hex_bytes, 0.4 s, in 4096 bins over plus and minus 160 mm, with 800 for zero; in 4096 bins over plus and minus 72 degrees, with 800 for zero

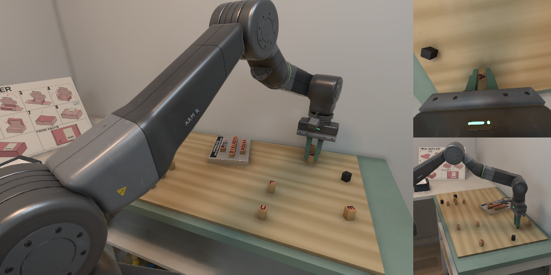R 332 381 678, -3 100 2, -86 -4 51, 17. Camera 423, -2 41 91, 100 4 0

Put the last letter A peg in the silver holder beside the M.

7FF7FC7DB800800800FFF
